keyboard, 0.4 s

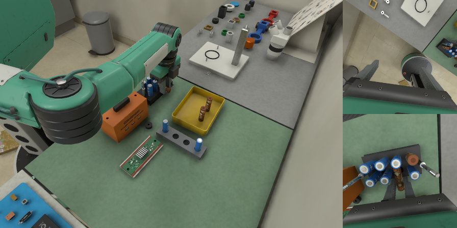R -8 547 567, -1 100 0, 61 1 79, 20. L -30 277 921, 0 100 0, -19 0 -98, 110. Camera 582, 2 78 63, 100 -3 0

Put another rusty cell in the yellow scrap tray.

R> d2 r11 s1 x12
